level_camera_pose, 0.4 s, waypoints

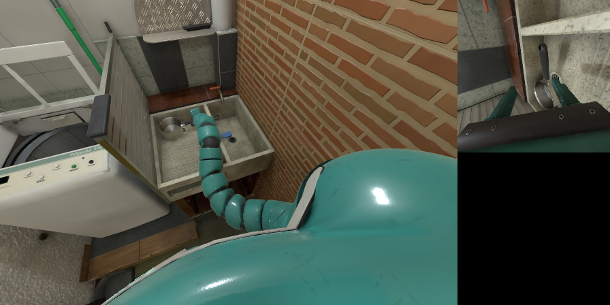R -191 594 639, -40 54 74, 34 84 -42, 71. Camera 848, 0 83 56, 100 0 0
R452649410460554574534584458071

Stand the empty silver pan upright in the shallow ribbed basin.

done
